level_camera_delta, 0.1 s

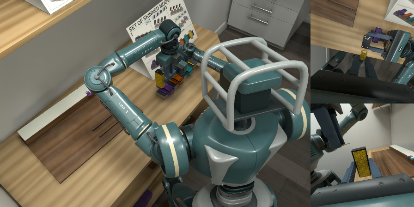R 2 893 811, -61 0 -79, -79 1 61, 37. L 30 822 771, -1 100 -1, 62 1 78, 17. Base. Camera 1876, -2 80 60, 100 3 0

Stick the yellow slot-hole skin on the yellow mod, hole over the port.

R500500500500500500463 L489503508500500500497 B500500500
